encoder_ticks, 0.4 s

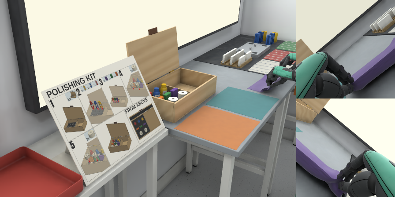R joints 25 57 -61 136 -26 -58 78, 438 -99 850, 53 12 -84, 82 18 54, 0, tips 14 38 125, 25 51 126, 7 50 125, -10 43 56, -22 42 51. L joints 57 63 -93 136 -26 -62 94, 440 104 849, 53 -12 -84, -82 20 -54, 0, tips 15 -36 125, 23 -48 125, 7 -48 126, -10 -43 56, -22 -42 51. Torso joints 235. Base. Camera 86 1621 1439, 52 -75 -42, -82 -57 0
2332,2700,1359,3593,1754,1386,2935,0,14,38,125,25,51,126,7,50,125,-10,43,56,-22,42,51,2697,2763,990,3592,1757,1338,3117,0,15,-36,125,23,-48,125,7,-48,126,-10,-43,56,-22,-42,51,235,0,0,2048

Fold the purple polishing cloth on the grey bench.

2271,2701,1342,3577,1618,1404,3005,0,17,60,117,21,41,122,6,42,121,-10,43,56,-22,42,51,2661,2758,948,3577,1640,1320,3174,0,17,-57,117,21,-39,121,5,-39,121,-10,-43,56,-21,-41,52,234,0,0,2048
